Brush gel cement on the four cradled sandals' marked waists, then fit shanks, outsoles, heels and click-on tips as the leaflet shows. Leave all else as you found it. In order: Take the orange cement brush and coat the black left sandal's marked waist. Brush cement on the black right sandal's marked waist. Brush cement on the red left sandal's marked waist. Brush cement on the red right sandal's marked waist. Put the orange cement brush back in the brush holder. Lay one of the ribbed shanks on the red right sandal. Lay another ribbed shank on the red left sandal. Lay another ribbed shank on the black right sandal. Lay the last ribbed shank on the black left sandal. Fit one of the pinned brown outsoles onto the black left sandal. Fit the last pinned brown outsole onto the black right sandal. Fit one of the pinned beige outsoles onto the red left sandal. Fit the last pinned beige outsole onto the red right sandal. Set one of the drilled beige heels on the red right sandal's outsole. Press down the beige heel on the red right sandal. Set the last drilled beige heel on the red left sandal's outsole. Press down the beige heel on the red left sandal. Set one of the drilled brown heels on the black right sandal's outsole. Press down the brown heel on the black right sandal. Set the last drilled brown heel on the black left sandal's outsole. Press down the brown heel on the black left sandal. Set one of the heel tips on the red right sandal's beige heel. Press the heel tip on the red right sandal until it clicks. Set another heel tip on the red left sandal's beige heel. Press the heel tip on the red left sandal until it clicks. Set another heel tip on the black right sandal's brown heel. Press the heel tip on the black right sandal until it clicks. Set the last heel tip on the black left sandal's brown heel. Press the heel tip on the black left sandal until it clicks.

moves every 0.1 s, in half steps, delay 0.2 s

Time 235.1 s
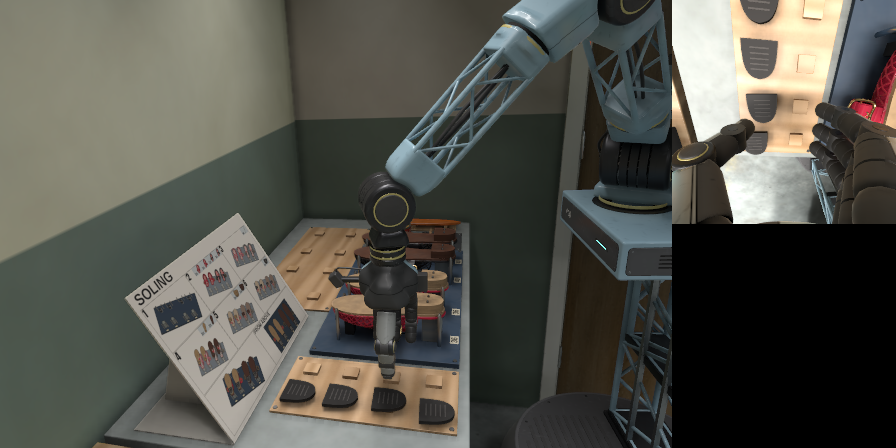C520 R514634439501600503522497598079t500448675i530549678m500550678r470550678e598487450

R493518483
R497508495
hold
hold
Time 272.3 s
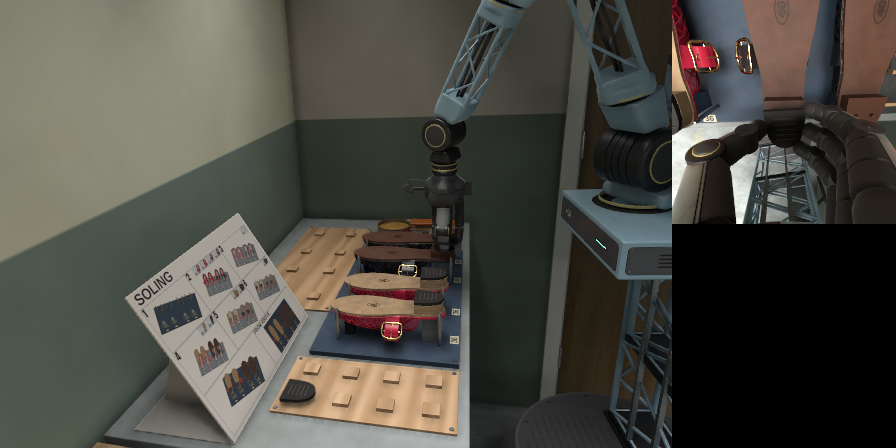C520 R561624553503600504532495595045t500466675i530534678m500535678r470525676e605458509

R500510500
R502508499
R502506499
hold
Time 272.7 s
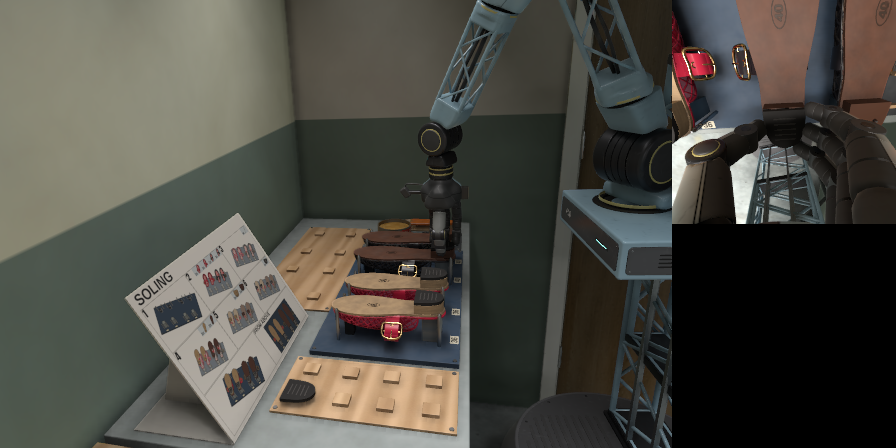C520 R560627553504600504532495594047t500465675i530534678m500535678r470525676e602459509

hold
R500504500t500509498i500493498m500492498r500499499
Rt500501500i500499500m500499500r500499500
Rt500499500i500501500m500501500r500501500
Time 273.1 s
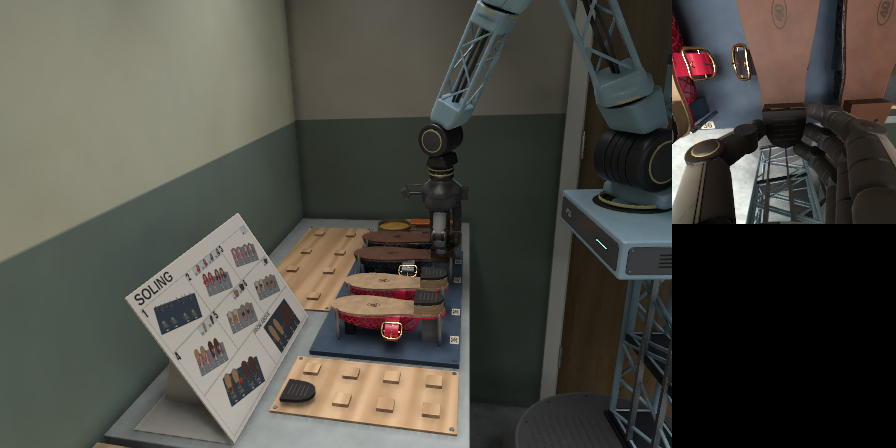C520 R560627553503600504532495594048t500465676i530535678m500536678r470525676e602459509

hold
Rr500502500
Rt500499500i500501500m500501500r500502500
Rt500496500i500504500m500505500r500506500
Rt500493500i500507500m500507500r500512501
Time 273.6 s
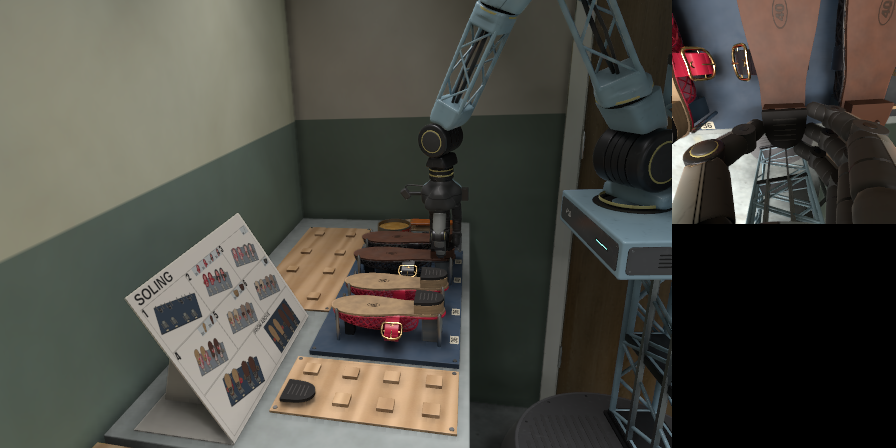C520 R560627553503600504532495594052t500462676i530537678m500538678r470526676e602460509

Rt500493500i500505500m500505500r500512502
Rt500497500i500502500m500501500r500509501
Ri500499500m500498500r500505501
hold
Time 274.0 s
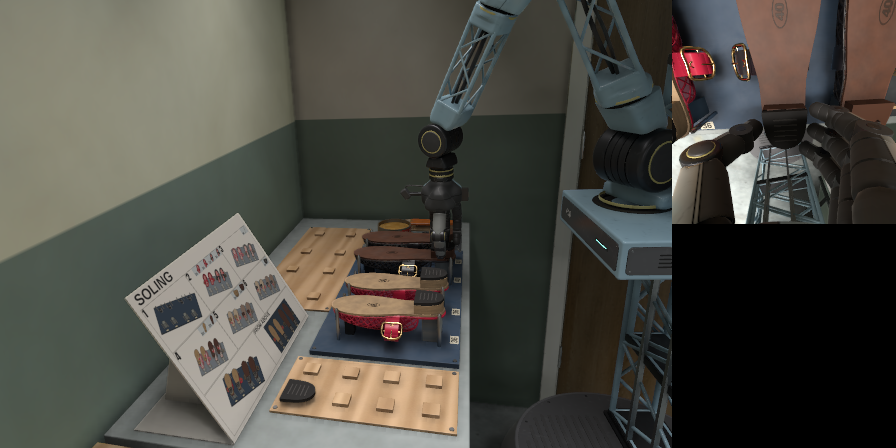C520 R560627553504600504532495594063t500457676i530542678m500543678r470537678e602460509

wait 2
R500498500
R500496500
R500490500
R500482500
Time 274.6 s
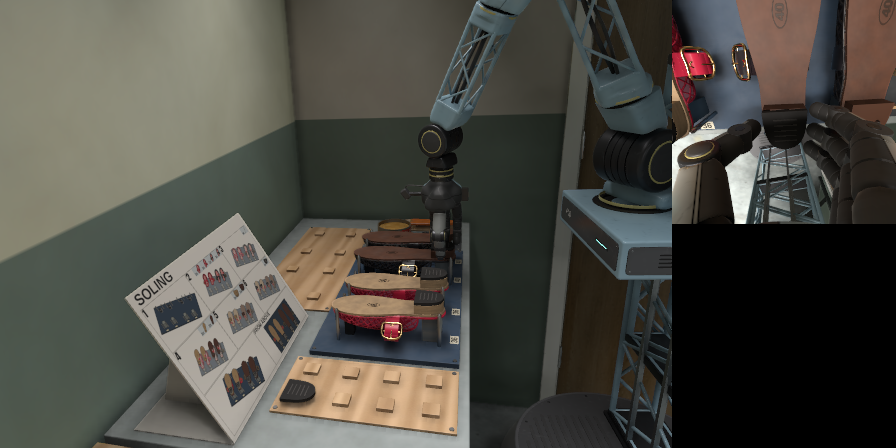C520 R560627553504600504532495594062t500457676i530542678m500542678r470540678e602460509

R500476500
R500474500
R500478500
R500486500
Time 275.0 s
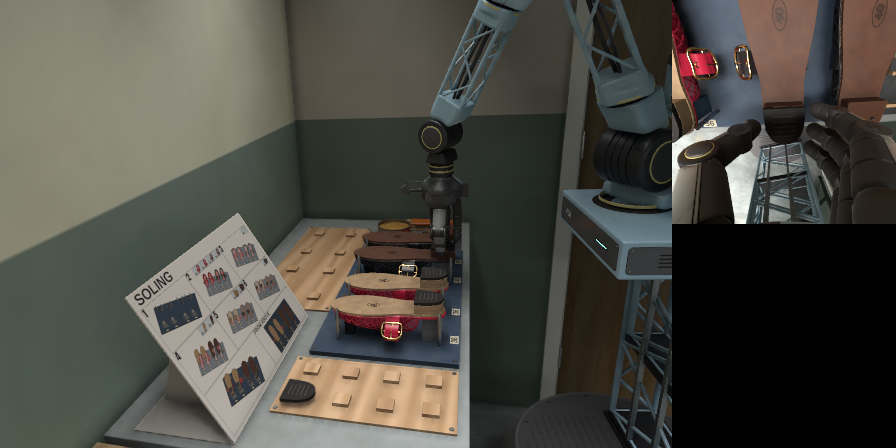C520 R560623553503600504532495594062t500457676i530542678m500541678r470540678e606458508

hold
hold
hold
Rt500503500i500496500m500496500r500496500
